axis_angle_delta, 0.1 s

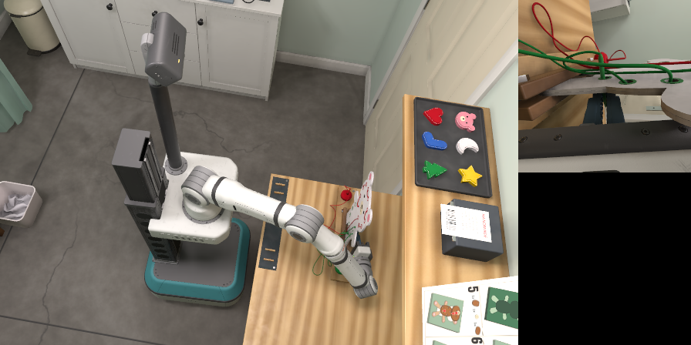R 648 -38 92, -9 96 -26, 6 27 96, 5. Base. Camera 239 -630 1615, 1 47 -89, 99 11 7

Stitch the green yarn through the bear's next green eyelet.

position: 0.2 0.0 0.0; rotation: 0.50 -0.48 -0.72 0.4; gripper: 0.6
base: 0.0 0.0 0.0
